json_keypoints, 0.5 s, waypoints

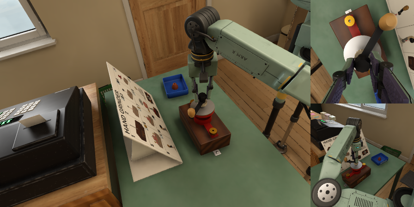R 608 -133 205, 0 0 -100, 82 -57 0, 28. Base. Camera 915 273 672, -23 -69 -69, -87 46 -17
{"arm": {"points": [607.7, -132.9, 325.1, 588.6, -119.3, 205.0, 627.9, -146.5, 205.2]}, "base": [0.0, 0.0, 0.000]}

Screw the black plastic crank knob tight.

{"arm": {"points": [608.5, -132.0, 325.0, 611.1, -122.7, 204.9, 606.4, -142.1, 205.0]}}
